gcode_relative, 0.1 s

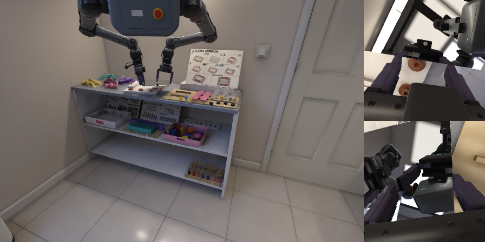R 317 -118 922, 3 19 -98, -17 -97 -19, 94. L 347 49 911, -3 -15 -99, -98 17 0, 76. Base. Camera -1049 34 1239, 88 -19 -44, -21 -98 1

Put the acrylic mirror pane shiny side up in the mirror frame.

T2 G91 G1 X0.0 Y0.0 Z0.0 A0.0 B0.0 C0.0 S76.4
M100 (base) 0.8 1.8 0.7
